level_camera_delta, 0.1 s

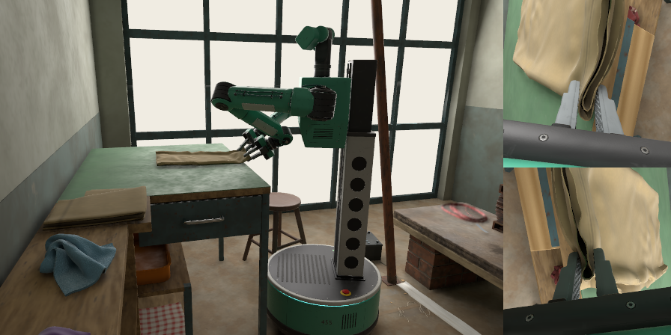R -53 394 1901, -64 54 -55, -55 -82 -17, 16. L -16 396 1765, -84 54 12, 55 82 16, 18. Base. Camera 1225, 0 25 97, 100 -1 0

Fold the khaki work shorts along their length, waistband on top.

R503501500500500500493 L503500501500500500491 B500500500
